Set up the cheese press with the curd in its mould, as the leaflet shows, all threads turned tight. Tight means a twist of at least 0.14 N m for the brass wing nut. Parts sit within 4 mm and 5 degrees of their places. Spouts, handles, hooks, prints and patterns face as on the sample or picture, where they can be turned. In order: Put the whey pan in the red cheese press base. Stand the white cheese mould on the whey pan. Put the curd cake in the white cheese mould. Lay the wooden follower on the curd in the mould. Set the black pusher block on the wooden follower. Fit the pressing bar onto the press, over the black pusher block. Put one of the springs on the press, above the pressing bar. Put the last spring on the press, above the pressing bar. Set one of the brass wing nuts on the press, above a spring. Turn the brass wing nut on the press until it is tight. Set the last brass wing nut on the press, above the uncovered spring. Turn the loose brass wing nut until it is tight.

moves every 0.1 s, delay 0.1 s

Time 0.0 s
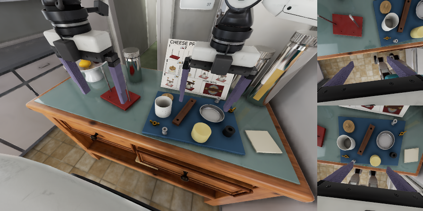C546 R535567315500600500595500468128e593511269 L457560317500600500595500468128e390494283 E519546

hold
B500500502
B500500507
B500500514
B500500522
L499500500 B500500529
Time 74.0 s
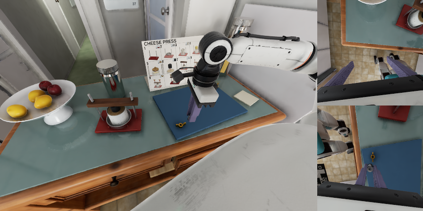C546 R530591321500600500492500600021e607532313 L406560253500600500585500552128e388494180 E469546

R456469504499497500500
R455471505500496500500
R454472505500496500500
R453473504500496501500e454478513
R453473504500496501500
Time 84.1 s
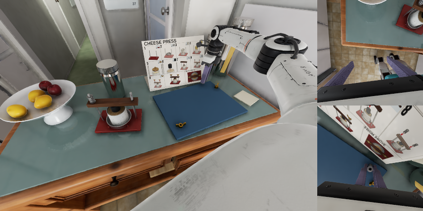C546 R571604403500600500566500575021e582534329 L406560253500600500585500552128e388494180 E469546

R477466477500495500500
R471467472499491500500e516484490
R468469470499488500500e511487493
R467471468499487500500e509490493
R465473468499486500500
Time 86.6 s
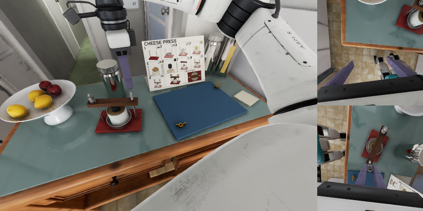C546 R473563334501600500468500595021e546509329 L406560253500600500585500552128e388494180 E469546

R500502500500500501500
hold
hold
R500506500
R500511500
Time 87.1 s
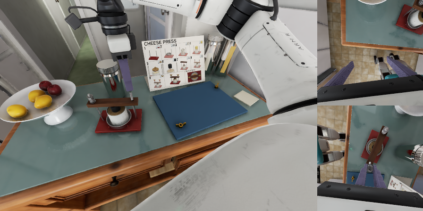C546 R472564334500600500468500595021e546510329 L406560253500600500585500552128e388494180 E469546

R500513500
R500513500
R500517500
R500520500
R501517500
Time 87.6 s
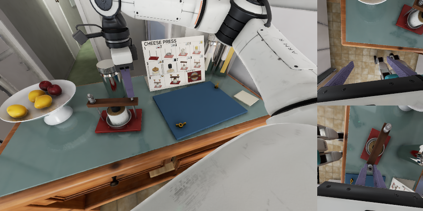C546 R472573334500600500468500595021e547514330 L406560253500600500585500552128e388494180 E469546

R500512500
R500506500
hold
hold
R500500500500500500514
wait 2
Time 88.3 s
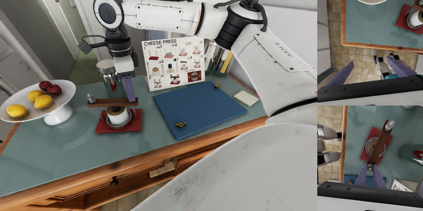C546 R472577334500600500468500595021e547517331 L406560253500600500585500552128e388494180 E469546

hold
hold
hold
R500491500
R500481500500500500505
R503471499e501483495
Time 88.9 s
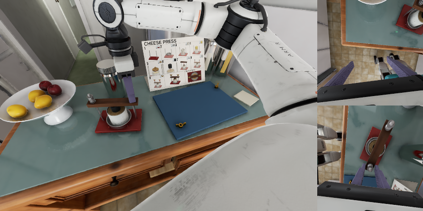C546 R473576334500600500468500595035e547516331 L406560253500600500585500552128e388494180 E469546

R510466498
R525470495500498500500
R540481491500496500500
R549497490500495500500
R551511489499494500500
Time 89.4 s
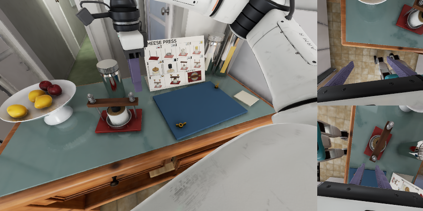C546 R483561332500600501465499594040e556510329 L406560253500600500586500552128e388494180 E469546

R549523490499493499500
R545531491499493499500e545518493
R542536491499494499500
R539539491500494499500
R535542492500493499500
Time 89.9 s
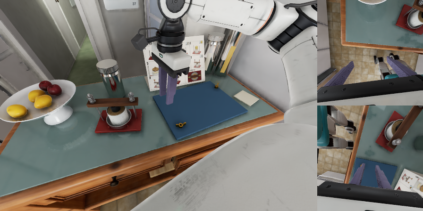C546 R509574326500600500454500589040e583519326 L406560253500600500585500552128e388494180 E469546

R531544493499493500500
R525542495499495500500
R517537496500497499500
R509528498
R504519499
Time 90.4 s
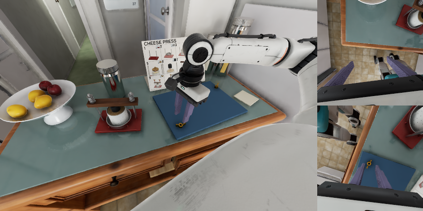C546 R524596323500600500445500584040e598531320 L406560253500600500585500552128e387494180 E469546

R501509500
hold
hold
R500505500
R500511500500501501500
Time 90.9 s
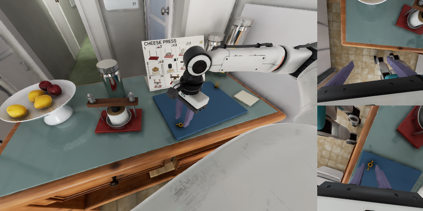C546 R525601323501600500445500583040e599533319 L406560253500600500585500552128e388494180 E469546

R500515500e501501499
R500517500500500500490
R499514500
R500511500
R500506500
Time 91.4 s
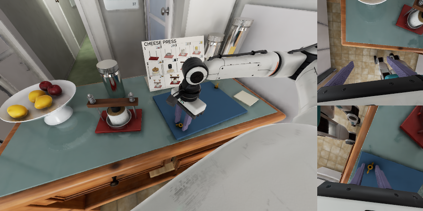C546 R525609323500600500445500584039e599535320 L406560253500600500585500552128e388494180 E469546

hold
hold
R500500500500500500470
hold
hold
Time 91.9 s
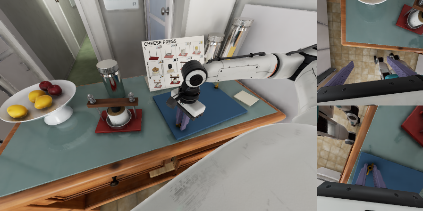C546 R525611323500600500445500584019e599535320 L406560253500600500585500552128e388494180 E469546

hold
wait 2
R500491500
R499480501
R495468501500499500500
R490460502500497500500
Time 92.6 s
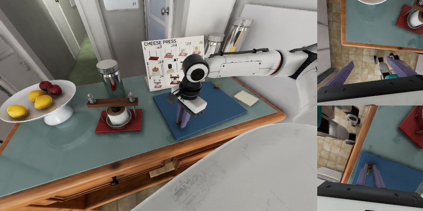C546 R524605323500600500445500584019e599534319 L406560253500600500585500552128e388494180 E469546

R483454503500494500500
R477452505500491500500e476478512
R473452506500490499500e469476514
R470454506500490500500e467476512
R466457507500489500500
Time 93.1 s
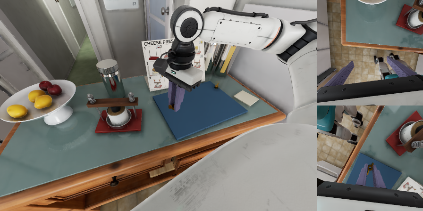C546 R513579325500600500434500575019e589524325 L406560253500600500585500552128e388494180 E469546

R463459508500489500500
R460463509500490500500
R457469509500490501500
R452480510500490501500
R450491511501490501500e451491501
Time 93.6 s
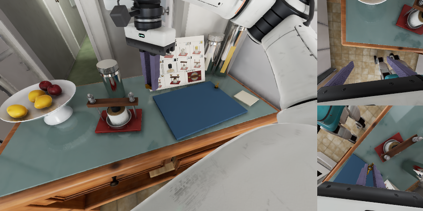C546 R491559330500600499420501560019e566513329 L406560253500600500585500552128e388494180 E469546

R456506510501493500500e460496499
R466518508501496501500
R480521506501498501500
R492518503
R498510501
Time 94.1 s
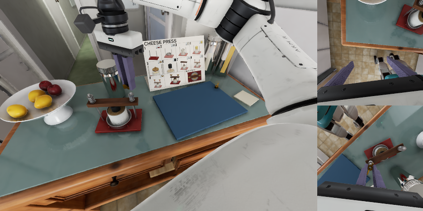C546 R473564334501600500414501552019e546512330 L406560253500600500586500552128e388494180 E469546

hold
hold
R501504500
R501508500499500500500
R501508500
R500506500
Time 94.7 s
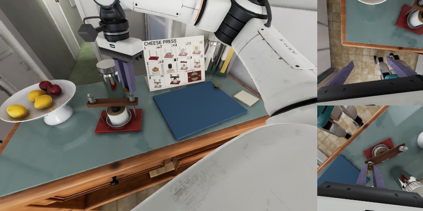C546 R473568334500600500414500552019e546514330 L406560253500600500585500552128e388494180 E469546

R500506500
R500505500
hold
R500503500500500500500
hold
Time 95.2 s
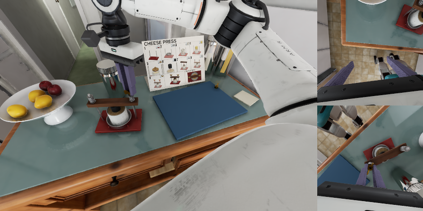C546 R473570334500600499414500552019e546516331 L406560253500600500585500552128e388494181 E469546

hold
R500500500
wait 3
R500501500500523500504
R500502500500546500500
R500502500500554500500e502493498
R500502500500555500500
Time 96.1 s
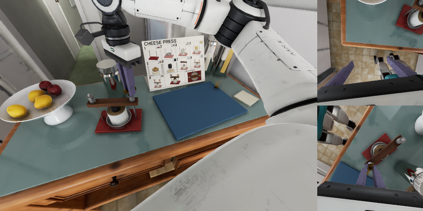C546 R472570334500600499437500577019e547515331 L406560253500600500585500552128e388494180 E469546

R500502500500555499500
R500502500500555499500e500493498
R501501500500555500500
R501501500500555499500e501492497
R501501500499555499500
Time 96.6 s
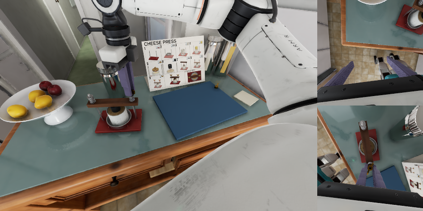C546 R472570334499600500535500594019e548512330 L406560253500600500586500552128e388494181 E469546

R500501500499555500500e500492497
R500501500500555499500
R501501500499555499500
R501501500499555500500e501491496
R501501500500555500500
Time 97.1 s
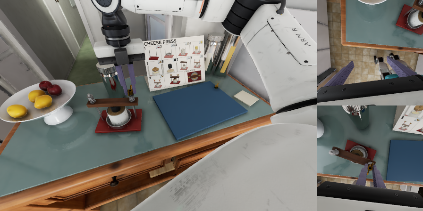C546 R473570334500600500598500517019e547507328 L406560253500600500585500552128e388494180 E469546

R500501500500555499500
R500501500500555499500e499491496
R500501500500555500500
R500501500500551500537e499490495
R500501500500532499500
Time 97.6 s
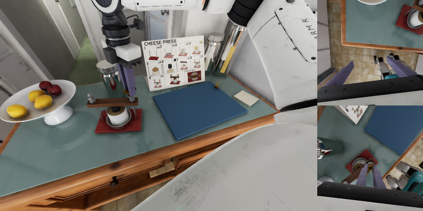C546 R473570334500600500565500424019e548502326 L406560253500600500586500552128e388494181 E469546

hold
R500501500500502500500
hold
hold
R500499500500496500500
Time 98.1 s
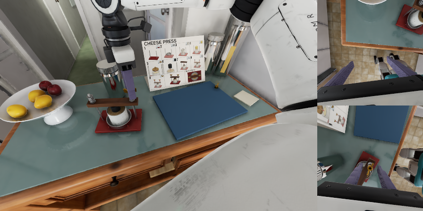C546 R473571334500600500540500408056e547500325 L406560253500600500585500552128e388494180 E469546

R500500500500477500500
R500500500500457500500
R500500500500448500500e501508504
R500500500500447500500
R500500500500447500500
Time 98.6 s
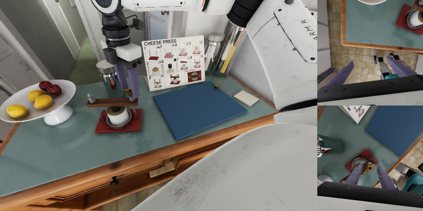C546 R473571334500600500581500442056e547503326 L406560253500600500585500552128e388494180 E469546

R500501500500447500500e500508504
R500501500500446500500
R500500500500446500500
R500500500500447500500e500507502
R500500500500447500500
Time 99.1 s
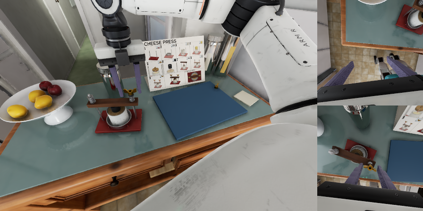C546 R473571334500600500592500539056e548509329 L406560253500600500585500552128e388494180 E469546

R500500500500447500500
R500500501500447500500e499505502
R500500500500447500500
R500500500500446500500
R500500500500446500500
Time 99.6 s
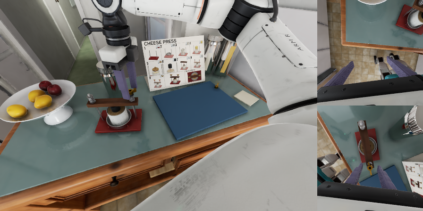C546 R473570334500600499517501599056e547512330 L406560253500600500585500552128e388494180 E469546

R500500500500447500500e500504501
R500500500500447501500
R500500500500447501500
R500501500500447500500e499504501
R500500500500446500500
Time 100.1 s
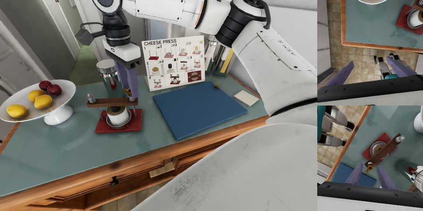C546 R473570334500600499425500566056e547516331 L406560253500600500585500552128e388494180 E469546

R499499500500446501500
R500500500500447501500
R501501500501447500500e499504501
R500500500501447500500
R499500499500447500500
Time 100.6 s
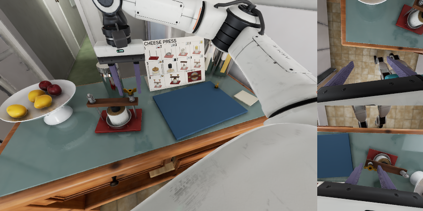C546 R473571334500600499404500472056e546519331 L406560253500600500585500552128e388494180 E469546

R500500500500446500460e500504501
R500500501500446501460
R500500500500451501460
R500501500500470500500
R500500500500489500478
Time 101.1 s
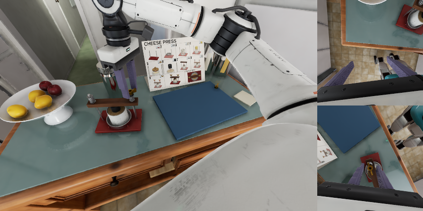C546 R473571334500600500471499404035e546522332 L406560253500600500585500552128e388494180 E469546

hold
hold
R500500500500500499492
hold
hold
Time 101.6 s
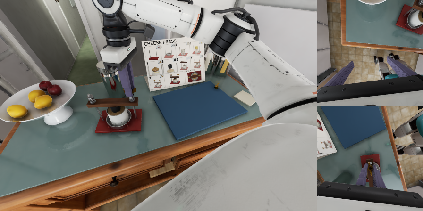C546 R473571334500600500481500402019e545522332 L406560253500600500585500552128e388494180 E469546

R500500500500524500500e501495499
R500500500500547500500
R500500500500554500500
R500500500500554500500e501494499
R500500500500555499500
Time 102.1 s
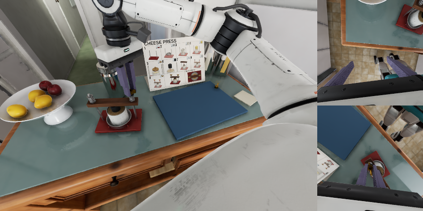C546 R473571334500600500432499426019e546521332 L406560253500600500585500552128e388494180 E469546

R500500500500553499500
R500500500499540500500e500495499
R500500500499526500500
R500500500500519499500
R500500500500518499500
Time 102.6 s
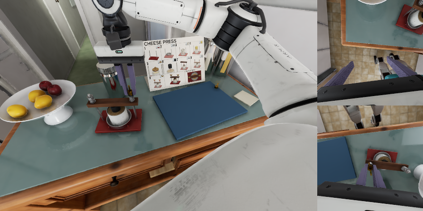C546 R473571334500600500400500499019e547518331 L406560253500600500585500552128e388494181 E469546

R500500500499518500500
R500500500500520500500
R500500500500533499500e500494498
R500500500499547499500
R500500500499554499500
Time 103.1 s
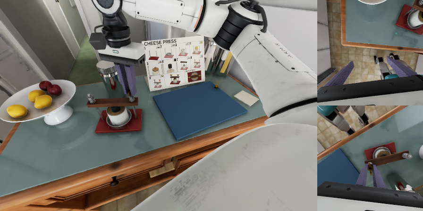C546 R473571334500600500409500542019e547517331 L406560253500600500585500552128e388494180 E469546

R500500500500555499500e500493498
R500500500499555499500
R500500500499552500500
R500500500499539499500e500494498
R500500500499526499500
